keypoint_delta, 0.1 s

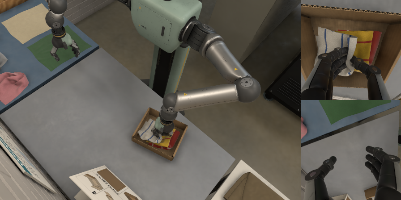R -352 1007 838, 0 100 0, 85 0 53, 76, tips 0 -47 145, 23 46 146, 0 46 146, -23 45 147. L 155 1146 479, 0 100 0, 89 0 -45, 0, tips 0 6 143, 23 -13 147, 0 -11 148, -23 -13 147. Base. Camera 1202, 7 86 50, 100 -8 0

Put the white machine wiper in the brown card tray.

R500500500504500502497500498i500500500r500500500 L508501496501500500501500500t500489494i500500500m500513495r500500500 B500500500
